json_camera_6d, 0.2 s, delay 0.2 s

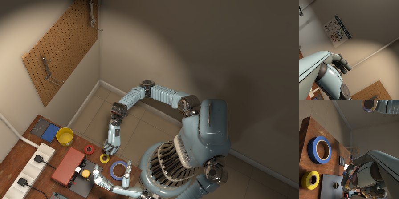R -241 270 1485, -73 39 56, 27 92 -28, 0, tips 16 83 125, 25 92 127, 6 91 126, -9 63 69, -20 60 61. L -149 274 1092, -14 -94 31, 98 -9 16, 108, tips 16 -23 126, 25 -155 127, 7 -155 127, -11 -156 122, -28 -156 103. Camera 1637, 18 -41 -90
{"right": {"position": [-0.241, 0.270, 1.485], "rotation": [0.626, 0.052, 0.778, 0.271, 0.921, -0.280], "gripper": 0.000, "thumb": [0.016, 0.083, 0.125], "index": [0.025, 0.092, 0.127], "middle": [0.006, 0.091, 0.126], "ring": [-0.009, 0.063, 0.069], "little": [-0.020, 0.060, 0.061]}, "left": {"position": [-0.149, 0.274, 1.092], "rotation": [0.127, -0.323, -0.938, 0.982, -0.092, 0.165], "gripper": 0.108, "thumb": [0.016, -0.023, 0.126], "index": [0.025, -0.155, 0.127], "middle": [0.007, -0.155, 0.127], "ring": [-0.011, -0.156, 0.122], "little": [-0.028, -0.156, 0.103]}}

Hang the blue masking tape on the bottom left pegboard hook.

{"right": {"position": [-0.205, 0.323, 1.523], "rotation": [0.760, -0.002, 0.650, 0.310, 0.880, -0.360], "gripper": 0.031, "thumb": [0.016, 0.065, 0.128], "index": [0.025, 0.114, 0.128], "middle": [0.007, 0.114, 0.127], "ring": [-0.010, 0.063, 0.071], "little": [-0.020, 0.060, 0.063]}, "left": {"position": [-0.149, 0.274, 1.092], "rotation": [0.127, -0.323, -0.938, 0.982, -0.092, 0.165], "gripper": 0.108, "thumb": [0.016, -0.023, 0.126], "index": [0.025, -0.155, 0.127], "middle": [0.007, -0.155, 0.127], "ring": [-0.011, -0.156, 0.122], "little": [-0.028, -0.156, 0.103]}}
